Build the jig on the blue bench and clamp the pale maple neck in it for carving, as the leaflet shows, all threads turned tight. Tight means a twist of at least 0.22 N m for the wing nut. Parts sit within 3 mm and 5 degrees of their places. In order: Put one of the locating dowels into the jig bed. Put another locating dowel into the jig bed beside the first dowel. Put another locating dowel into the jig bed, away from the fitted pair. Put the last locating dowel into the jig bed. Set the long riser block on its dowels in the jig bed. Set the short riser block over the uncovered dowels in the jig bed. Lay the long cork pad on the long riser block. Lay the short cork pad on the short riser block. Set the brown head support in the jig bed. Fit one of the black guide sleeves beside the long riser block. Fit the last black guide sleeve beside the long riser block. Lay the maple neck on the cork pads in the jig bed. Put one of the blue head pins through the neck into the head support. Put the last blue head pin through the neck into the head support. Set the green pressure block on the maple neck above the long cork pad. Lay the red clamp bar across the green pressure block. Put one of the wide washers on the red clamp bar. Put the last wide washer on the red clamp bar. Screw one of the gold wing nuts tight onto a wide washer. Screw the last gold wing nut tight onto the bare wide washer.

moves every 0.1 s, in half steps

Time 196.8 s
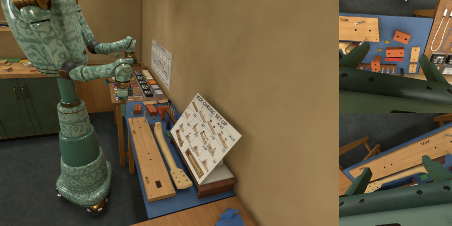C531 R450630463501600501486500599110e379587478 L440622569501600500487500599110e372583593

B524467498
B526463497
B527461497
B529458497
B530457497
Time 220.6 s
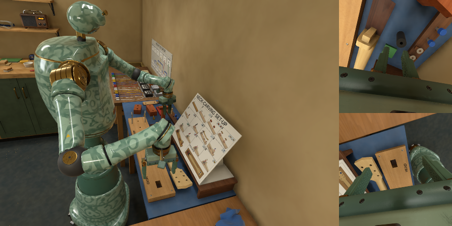C531 R499656384500600500404500472110e433615356 L508670531505600494583499556028e448621575

L527500617507500503500
L527500615505498503500
L527500617505498503500
L529500617506500501500
L526500607506500501500
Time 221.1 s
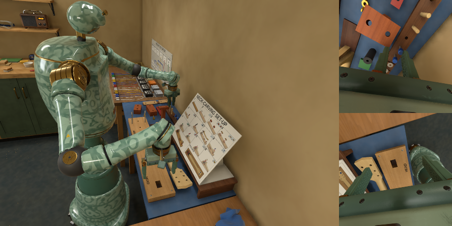C531 R499656384499600500404500472110e433615356 L516670562502600499583499556028e446616584

L522504596504498501500
L516520566
L509542537502500500500
L502550514
L500544502502500500500
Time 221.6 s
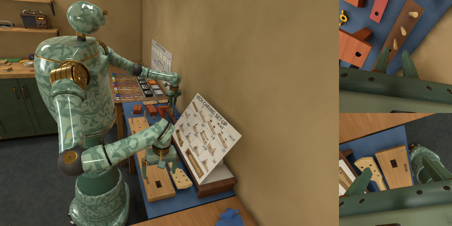C531 R499656384499600500404500472110e433615356 L519679575501600500582499557028e447616583

L500526498
hold
hold
hold
L498506500
L500516500
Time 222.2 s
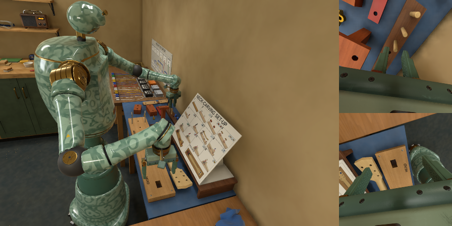C531 R499656384499600500404500472110e433615356 L519681574501600501582499557028e447617582

L500528500
L500534500
L498530498
L498520498
L500512500
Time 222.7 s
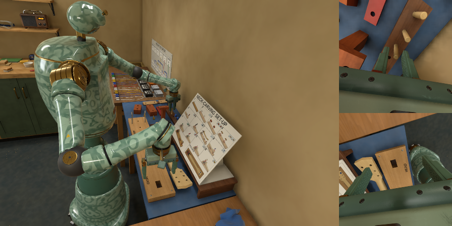C531 R499656384499600500404500472110e433615356 L519689574501600500582499557028e448619579

L500506500500500500472
hold
L500498500
hold
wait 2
L500496500
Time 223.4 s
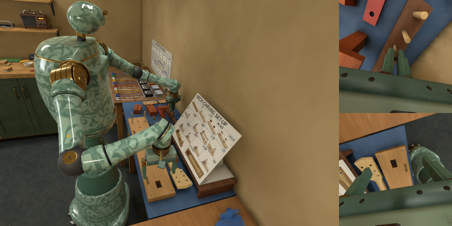C531 R499656384499600500404500472110e433615356 L519689574501600500582499557009e448619578

L500484500
L500464500
L500436500
L498414500
L497406494
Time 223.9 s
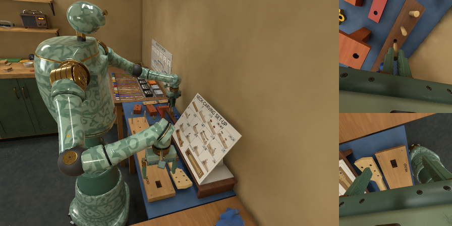C531 R499656384499600500404500472110e433615356 L519677574501600501582499557009e447616583

L493406483
L486418458
L478436430
L470462407
L468484391
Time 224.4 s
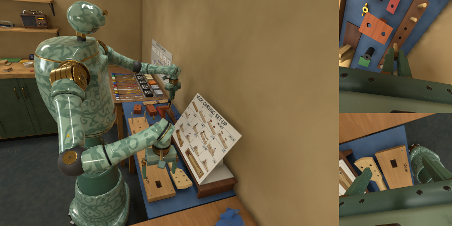C531 R499656384499600500404499472110e433615356 L515659561501600501582498557009e447611586

L465498386
L465500384
L465500386498502500500
L465498386
L465500386e527512450
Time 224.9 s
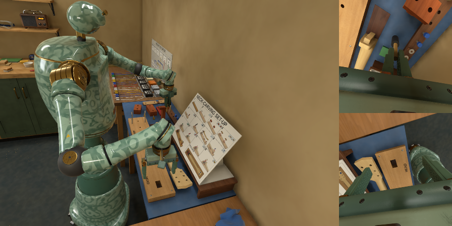C531 R499656384499600500404500472110e433615356 L506658531501600500583499556009e452613578

L465498386e528512441
L465498386e529508437
L465498388500502500500e531502433
L463500388e528502429
L465500388e525502422
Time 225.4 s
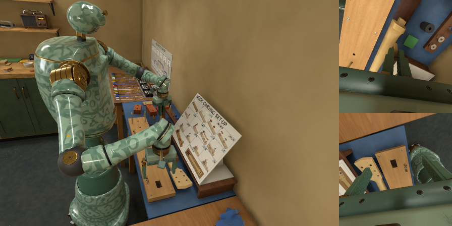C531 R499656384499600500404499472110e433615356 L497659501501600501583499556009e460615562

L465506388e518506417
L465516388e511510409
L465540388e496524406
L465562388e479536400
L466578394
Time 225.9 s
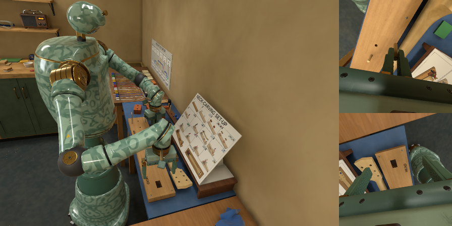C531 R499656384499600500404499472110e433615356 L488667471500600501583499556009e460619537

L470578403498502498500
L477564429
L485544456
L493522481
L497508496
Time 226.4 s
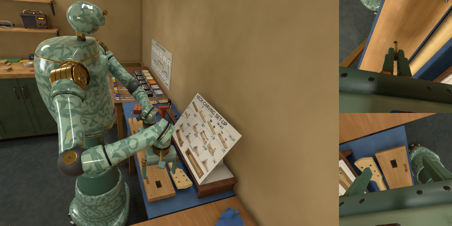C531 R499656383499600500404500472110e433615356 L483681455501600500583499555009e454624521

hold
hold
hold
L500502500
L500506500
L498508502
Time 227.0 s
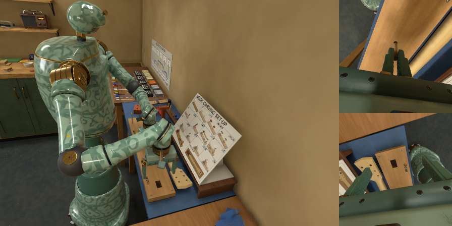C531 R499656383499600500404500472110e433615356 L483682455501600500583499555009e454624521

L498508502
L500508502
L500508500
L498508500
L498510500
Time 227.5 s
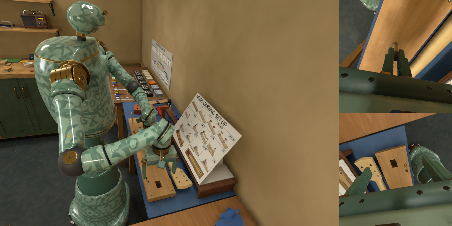C531 R499656384499600500404500472110e433615356 L483684455501600500583499555009e453625521

L498514500
L500518500
L500500500
hold
hold
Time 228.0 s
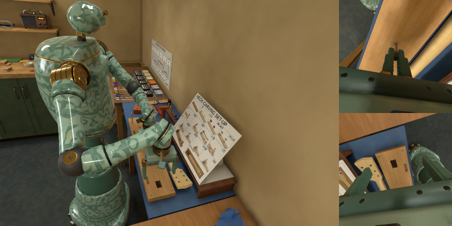C531 R499656383499600500404499472110e433615356 L483684455501600500583499555009e453625520

hold
hold
hold
hold
L498500502
L498502502
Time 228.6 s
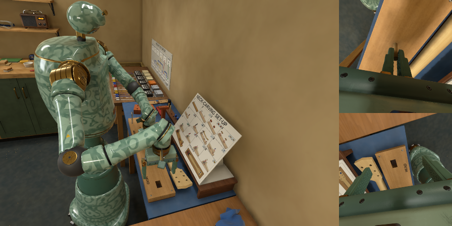C531 R499656383499600500404500472110e433615356 L483684455501600500583499555009e453625521

L498506502
L498508502
L500510502
L500510500
L500508500
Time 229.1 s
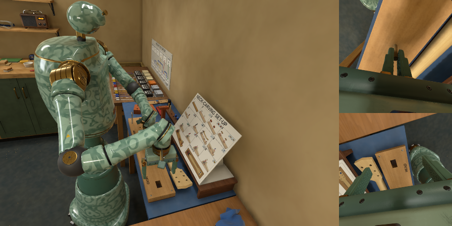C531 R499656384499600500404500472110e433615356 L483686455501600500583500555009e453625520

L498508500
L498508500
L500508500
L500508500
L500508500
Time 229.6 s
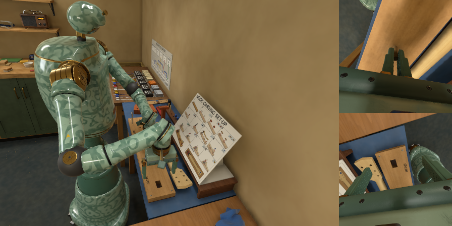C531 R499656384499600500404500472110e433615356 L483689455501600500583499555009e452626520

L500508500
L498506500
hold
hold
L500500500
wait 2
L500500500500500500513
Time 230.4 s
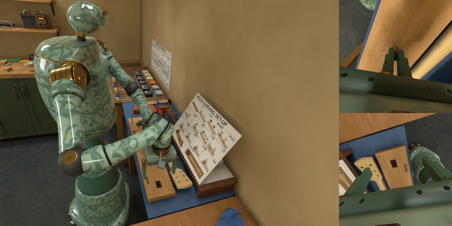C531 R499656383499600500404500472110e433615356 L483690455501600500583499555009e452626519

hold
hold
hold
hold
hold
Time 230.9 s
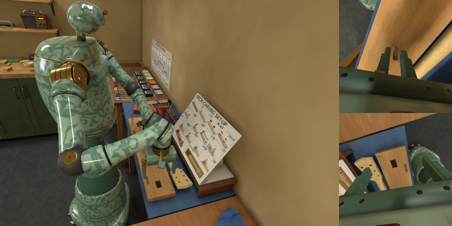C531 R499656383499600500404500472110e433615356 L483690455501600500583500555022e452626519

L498490502
L498474502
L501450504
L504424512
L509418533
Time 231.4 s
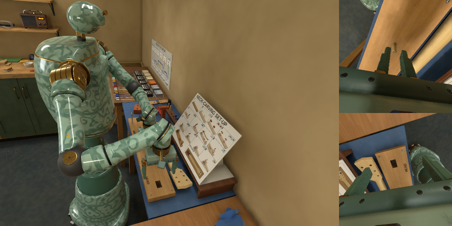C531 R499656383499600500404500472110e433615356 L483680456501600500583499555022e454624522

L515432560
L521456588500500500506
L528480607
L529496615
L529500617
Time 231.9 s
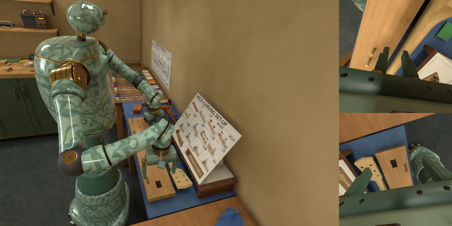C531 R499656384499600500404500472110e433615356 L489670478502600499583499555028e458622544

L527500617
L527502617
L529502615502498502500e477496578
L529500615e474496572
L529500615e472492569
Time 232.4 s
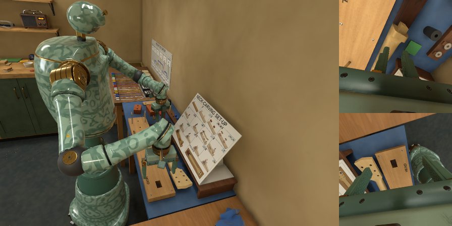C531 R499656384499600500404500472110e433615356 L497670509501600500583499556028e453621566

L529500617
L529500615
L527500615
L527500615500498500500
L529500615
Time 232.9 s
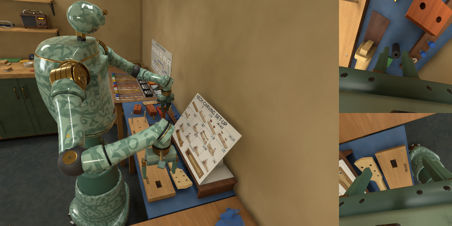C531 R499656384499600500404500472110e433615356 L504670540501600500583499556028e446617582

L529500615
L529500613
L529502613
L527502615
L526514605
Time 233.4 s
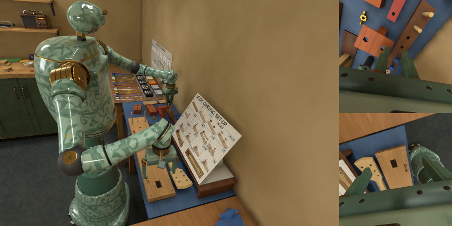C531 R499656384499600500404500472110e433615356 L512670570500600500583500556028e442613590

L523536588
L515550560
L509546531
L503530510
L500512500
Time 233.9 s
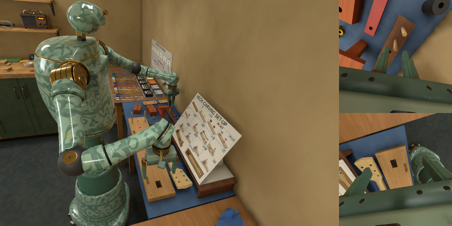C531 R499656384499600500404500472110e433615356 L516680584500600500583500556028e444614587

hold
hold
hold
hold
L500508498
L500516498
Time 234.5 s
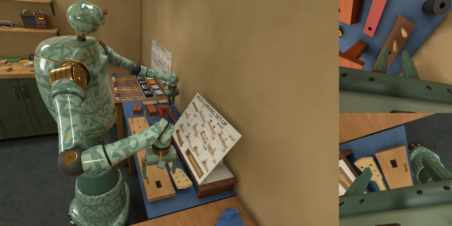C531 R499656384499600500404500472110e433615356 L515682584501600500583499556028e444615587

L500528500
L500536500
L500532498
L498520500
L500510500
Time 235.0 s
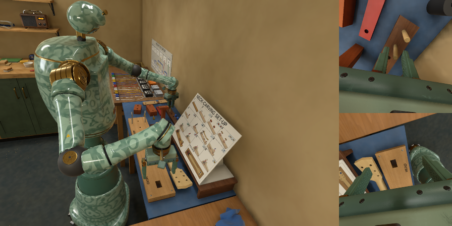C531 R499656384499600500404500472110e433615356 L515689584501600500583500556028e445617584

L500504500502498500472
hold
L498500500500500500500
hold
hold
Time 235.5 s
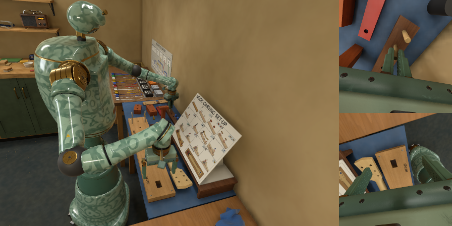C531 R499656384499600500404500472110e433615356 L515689584501600500582499557009e445617583

hold
L500496500
L500482500
L500464500
L500438500
L498414498
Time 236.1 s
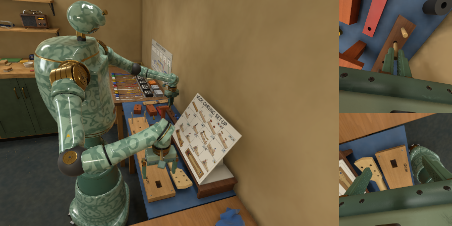C531 R499656384499600500404500472110e433615356 L516680584501600501582499557009e444615586

L492402489
L480404477
L463412453
L443426431
L431454417498502502500
